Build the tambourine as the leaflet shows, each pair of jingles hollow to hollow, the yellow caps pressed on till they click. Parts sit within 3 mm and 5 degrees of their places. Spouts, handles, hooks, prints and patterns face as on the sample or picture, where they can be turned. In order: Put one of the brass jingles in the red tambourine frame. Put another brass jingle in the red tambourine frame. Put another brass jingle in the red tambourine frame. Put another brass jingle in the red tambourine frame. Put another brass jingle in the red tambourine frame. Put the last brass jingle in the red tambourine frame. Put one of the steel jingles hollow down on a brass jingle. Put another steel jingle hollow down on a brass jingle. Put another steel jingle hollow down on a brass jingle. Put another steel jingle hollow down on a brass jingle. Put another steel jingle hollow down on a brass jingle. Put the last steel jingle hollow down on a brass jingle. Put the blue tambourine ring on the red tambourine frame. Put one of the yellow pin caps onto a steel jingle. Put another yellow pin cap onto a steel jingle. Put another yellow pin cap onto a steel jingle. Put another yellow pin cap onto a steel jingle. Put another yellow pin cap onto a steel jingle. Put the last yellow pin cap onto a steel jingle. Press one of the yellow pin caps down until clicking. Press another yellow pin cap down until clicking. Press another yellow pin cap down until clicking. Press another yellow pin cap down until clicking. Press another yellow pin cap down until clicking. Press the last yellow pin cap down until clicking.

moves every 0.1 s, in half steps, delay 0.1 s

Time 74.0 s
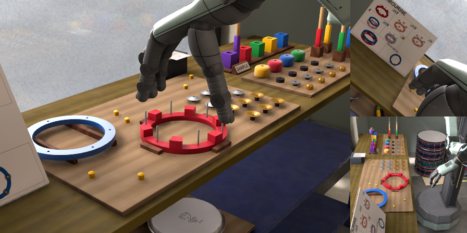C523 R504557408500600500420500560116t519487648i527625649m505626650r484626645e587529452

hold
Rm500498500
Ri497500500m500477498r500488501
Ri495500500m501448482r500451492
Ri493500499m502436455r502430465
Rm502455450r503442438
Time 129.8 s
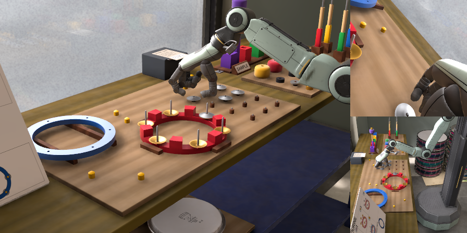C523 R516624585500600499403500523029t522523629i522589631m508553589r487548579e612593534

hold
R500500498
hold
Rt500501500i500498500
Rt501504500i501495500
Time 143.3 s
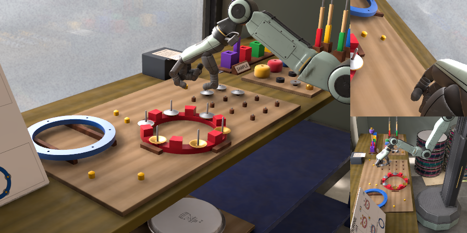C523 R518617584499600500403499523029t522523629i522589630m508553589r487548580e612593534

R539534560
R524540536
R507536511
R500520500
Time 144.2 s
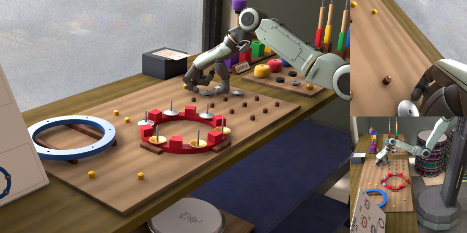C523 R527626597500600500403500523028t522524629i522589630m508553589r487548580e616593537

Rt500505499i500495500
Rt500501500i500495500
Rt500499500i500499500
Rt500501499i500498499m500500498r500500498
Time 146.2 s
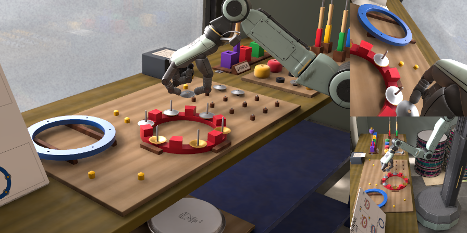C523 R509611554501600501400501500019t523530628i523583630m508553579r487550570e609593527

R461484402498484502500
R461484402500484500500
R463484405500480500500
R464488411498478500500t499502500
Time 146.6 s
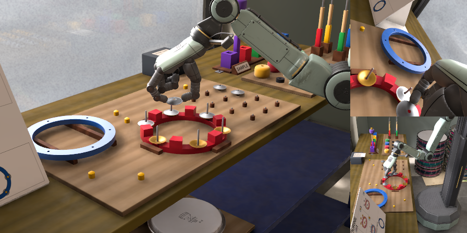C523 R500608532500600501401500487019t523530628i523583630m508553579r487550570e602591522

R466498415498484500500
R469510423498492500500
R478526448498496502500
R489538473
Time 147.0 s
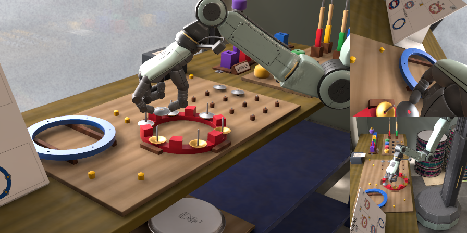C523 R492607513501600501403501475019t522529629i523582630m508553579r487550570e596589517

R499528492
hold
hold
R500500500
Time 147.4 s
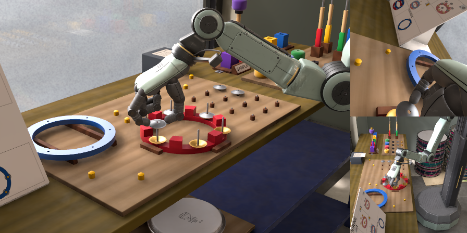C523 R491613510500600500403500474019t522529629i523582630m508553579r487550570e598590515

R500502500
R500510500
R500518500
R500524500
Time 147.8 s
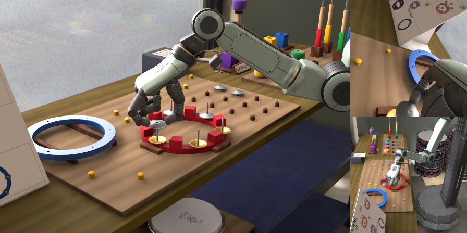C523 R491613510500600500403500474019t522529629i523582630m508553579r487550570e598590515

R500528500
R500532500
R500530502
R500516502
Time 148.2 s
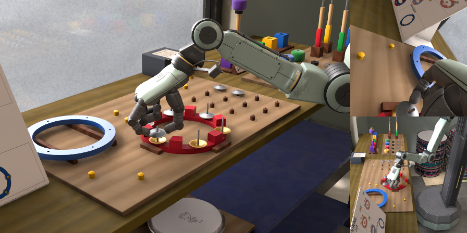C523 R491620510500600500403500474019t522529629i523582630m508553579r487550570e600591515

R502504500
hold
R500500500
Rt500502499i501497499
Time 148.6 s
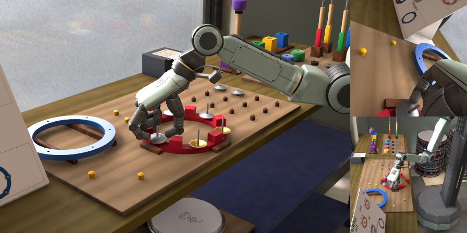C523 R491622510500600500403500474019t522529629i523582630m508553579r487550570e601591515

Rt500501500i500499500
R500502500t500499500i500501500
hold
Rt500498500i500501500
Ri500502500
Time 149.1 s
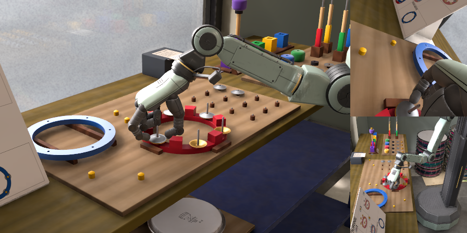C523 R491622510500600500403500474020t522529629i523583630m508553579r487550570e601591515

R500496500t500497500i499504500m500500503r500499503
R500478500t500496500i499505500m500499506r500499506
R503458506m500500507r500499507
R519448530i500502500m500500506r500499506
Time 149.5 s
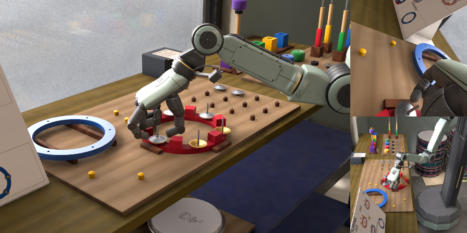C523 R491620510500600500403500474026t522525629i522587631m508553582r487549573e600591515

R538452556500502500500m500500504
R551472575500510498500m500500503r500500502
R553492583500518498500
R556504586500520498500r500500501
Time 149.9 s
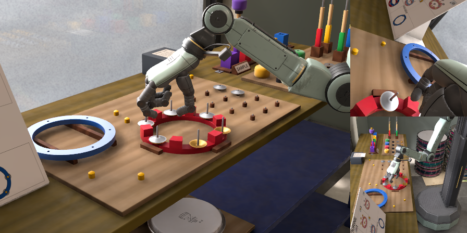C523 R498611520499600500403499478028t522524629i522589631m508552588r487548579e603592518

R558506588500516498500
R560506590502514498500
R560506590502514500500
R558506590500514500500
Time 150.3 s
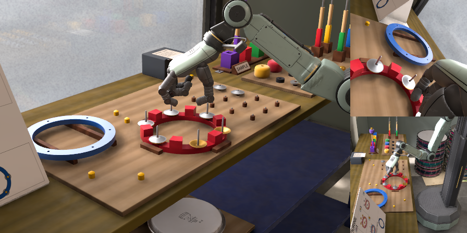C523 R511612540500600500400500490028t522524629i522589631m508553589r487548579e612595522

R558506590500514498500
R558506590502514498500
R558506590502514498500
R558506588502514498500
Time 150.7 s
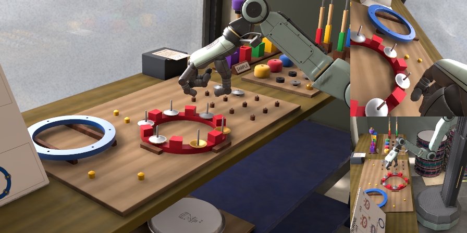C523 R524613559499600500400499501028t522524629i522589631m508553589r487548579e620596525

R558506588502516498500
R558504588500514500500
R558506588500514500500
R553508583502516498500
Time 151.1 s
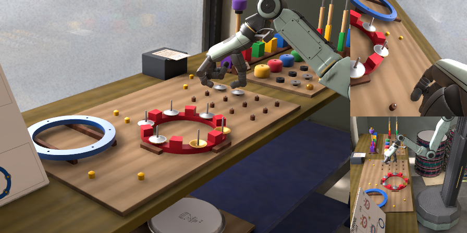C523 R537614579499600499401499512028t522524629i522589631m508553589r487548579e624597529

R548514573502518498500
R541534560
R531550547
R517550526
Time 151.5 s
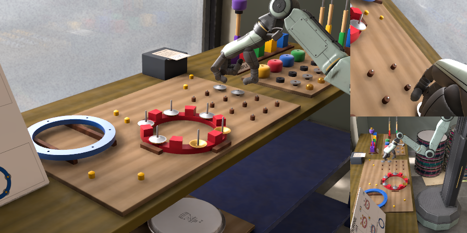C523 R548618595500600499403500523028t522524629i522589631m508553589r487548579e627597532

R505540508
R500522500
hold
hold
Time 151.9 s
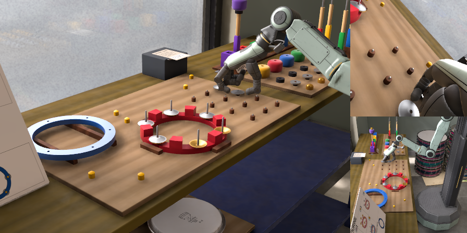C523 R550627599500600500403500522028t522524629i522589631m508553589r487548579e628597531

Rt500502500i500498500
Rt500506500i500495500
hold
Ri501495500
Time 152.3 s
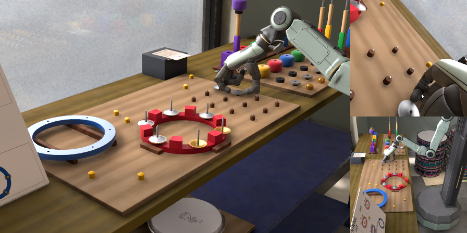C523 R550626599500600500403500522023t522527629i522585631m508553589r487548579e628597531

Rt500499499i500499499
Rt500501499i500497499m500500498r500500498
Rm500500496r500500496
R500494500t501503499i501496499
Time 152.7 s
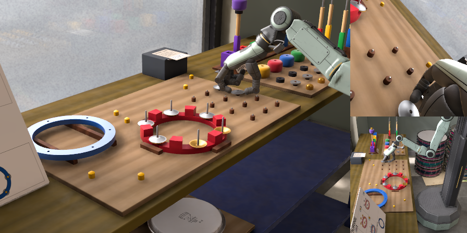C523 R550626599500600500403500522022t522527629i523583630m508553588r487548578e628597531

R500486498t501504499m500500496r500500496
R497472494t501504499i501496499m500500496r500500497
R494460485500502500500t500504499m500500496r500500497
R483462452500506500500m500500496r500501497
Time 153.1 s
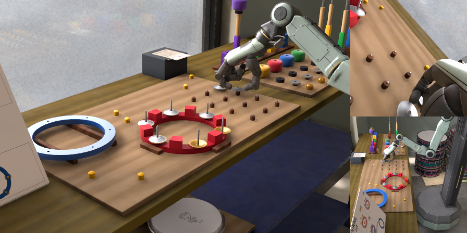C523 R550622598500600500403500523020t523529628i523582630m508553583r487548574e628597531

R471470417500510500500t500503499m500500496
R463480400500512500500m500501497r500501498
R462486396500514500500
R462488396500514500500r499501499
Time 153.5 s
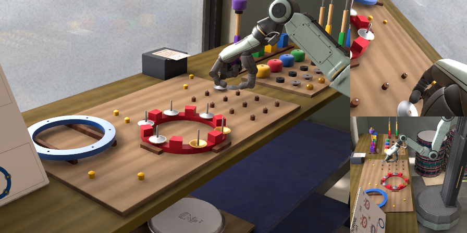C523 R543616580500600501405500531020t523529629i523583630m508553578r487549571e629598524

R462488398498514500500
R462488398498514500500
R462490398498512500500
R462488398498512500500
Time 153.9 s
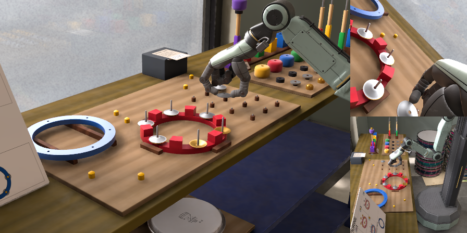C523 R535613557500600501409500541020t523529629i523583630m508554578r486550570e631599517

R462488398500512500500
R462488398500512500500
R462488398498512500500
R462488398498514500500
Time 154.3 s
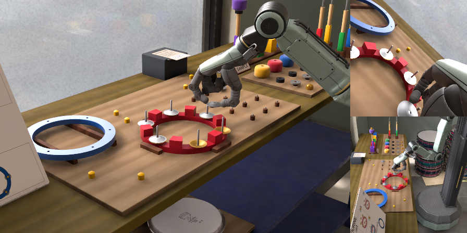C523 R526611534500600501413500550020t523529629i523583630m508554578r486550570e628599514

R463490400498514500500
R466494407498514500500
R471500417498512500500
R479514438
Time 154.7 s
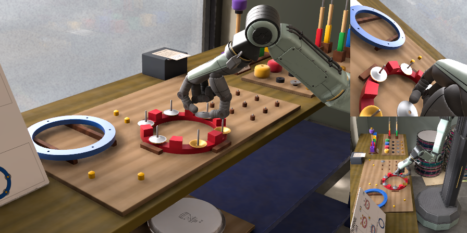C523 R518609512500600500420500559020t523529629i523583630m508554578r486550570e619597509

R486526461
R494520483
hold
R500500500
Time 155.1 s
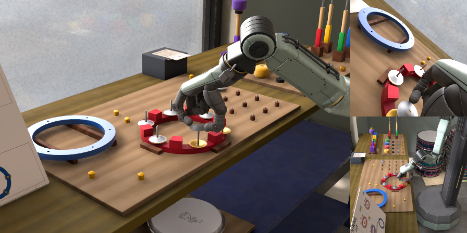C523 R516613505500600500420500560020t523529629i523583630m508554578r486550570e616596506

hold
R500502500
R500508502
R498518502
R498524500
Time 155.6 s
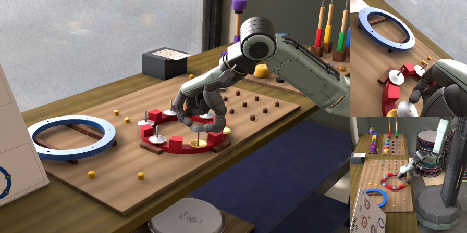C523 R516614505500600500420500560020t523529629i523583630m508554578r486550570e617597506

R500530500
R502534500
R500530500
R500518500
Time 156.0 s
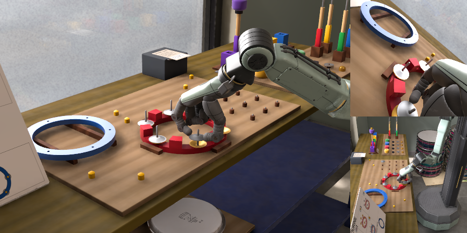C523 R515620505500600500420500560020t523529629i523583630m508554578r486550570e619597507

hold
hold
hold
R500500500t500501499i500498499
Rt501500500i500499500
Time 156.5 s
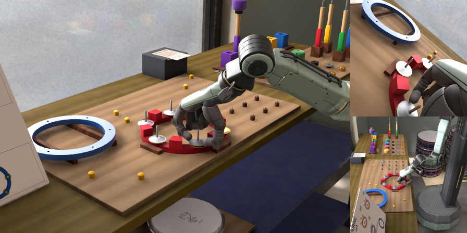C523 R515622505500600500420500560020t523529629i523583630m508554578r486550570e620597507

Rt500499500i500501500
hold
Rt500498500i500502500
R500496500t500498500i500502500m500500501
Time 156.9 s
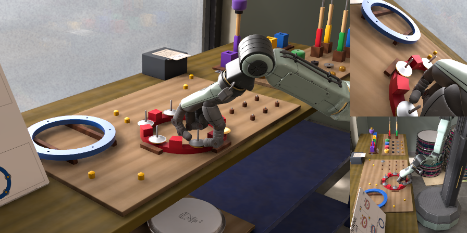C523 R515622505500600500420500560021t523529629i523583630m508554578r486550570e620597507

R500478500t499495500i499505500m500499503r500499503
R501458508m500499506r500499506
R508452539m500499508r500499507
R516458575m500500507r501499506
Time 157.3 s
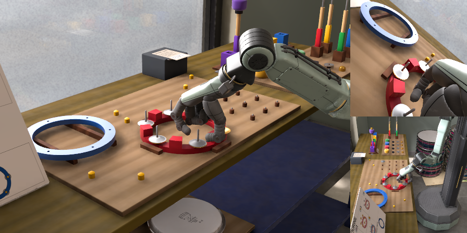C523 R516618506500600500420500560027t522524629i522588631m508553581r486549573e619597507

R519478598500494500500m500500505
R522498606500488500500r500500502
R522510608502488500500
R522510608502492500500m500500501r500500501
